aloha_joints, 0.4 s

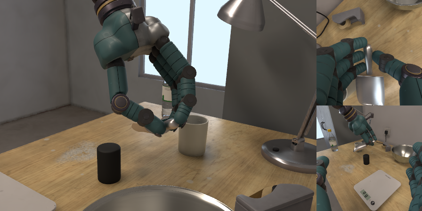R joints 39 48 3 121 92 68 -90, 669 -173 260, 65 76 -7, 76 -65 -3, 202, tips 0 -119 232, 37 116 235, 0 116 235, -37 116 235. L joints -7 59 -17 82 14 5 33, 985 176 144, 58 -9 -81, -54 -79 -30, 17, tips 0 21 230, 37 -17 233, 0 -24 235, -37 -18 234. Torso joints 259. Camera 1271 -297 340, -52 80 -29, 83 55 3
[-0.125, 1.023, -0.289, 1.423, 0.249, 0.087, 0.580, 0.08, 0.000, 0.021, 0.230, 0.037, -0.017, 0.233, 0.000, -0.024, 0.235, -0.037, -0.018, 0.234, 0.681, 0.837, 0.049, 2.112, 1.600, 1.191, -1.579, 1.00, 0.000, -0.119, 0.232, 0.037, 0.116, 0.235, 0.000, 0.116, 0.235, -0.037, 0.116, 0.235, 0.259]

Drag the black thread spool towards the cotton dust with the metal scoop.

[0.231, 0.944, 0.153, 1.519, 0.113, -0.007, 0.349, 0.01, 0.000, -0.003, 0.220, 0.037, -0.008, 0.229, 0.000, -0.005, 0.228, -0.037, -0.005, 0.229, 0.681, 0.837, 0.049, 2.113, 1.602, 1.190, -1.581, 1.00, 0.000, -0.119, 0.232, 0.037, 0.116, 0.235, 0.000, 0.116, 0.235, -0.037, 0.116, 0.235, 0.259]
